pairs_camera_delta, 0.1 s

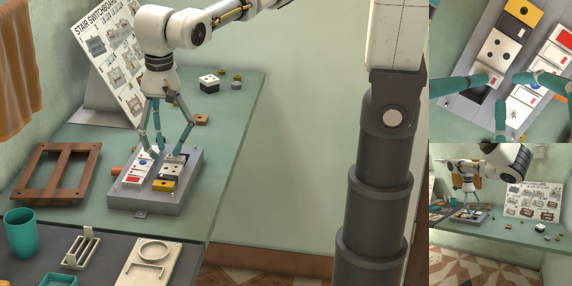R -112 18 1412, 1 87 49, -98 -8 17, 35, tips 0 -24 199, 21 12 199, -21 12 199. Base. Camera 779, -1 -87 -49

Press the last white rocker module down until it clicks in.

position x=+1 y=+15 z=+9 rotation rx=+0.1 ry=+0.0 rz=+0.1 grip=+1 thumb thumb_x=+0 thumb_y=+0 thumb_z=+1 index index_x=+0 index_y=+0 index_z=+0 middle middle_x=+0 middle_y=+0 middle_z=+0 | base forward=+0 left=+0 turn_left=+0.0
